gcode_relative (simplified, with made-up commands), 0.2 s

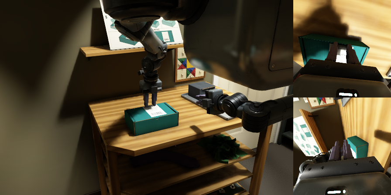R 434 -164 946, 97 0 -26, -26 1 -97, 13. L 618 -5 885, 14 0 -99, 0 -100 0, 30. Base. Camera -293 367 1308, 87 -34 -37, -37 -93 -3

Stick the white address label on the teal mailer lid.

T1 G91 G1 X-0.7 Y-1.6 Z-0.1
